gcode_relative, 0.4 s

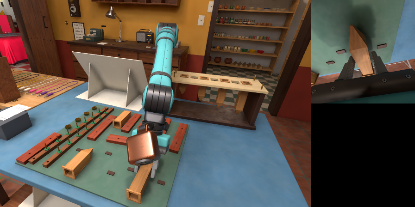R 986 -79 820, 39 -12 -91, 29 96 0, 43. Base. Camera 1351 -55 1248, -88 -1 -47, -3 100 4

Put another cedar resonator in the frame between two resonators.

G91 G1 X0.2 Y-0.6 Z-2.0 A0.0 B0.0 C0.3 S43.1
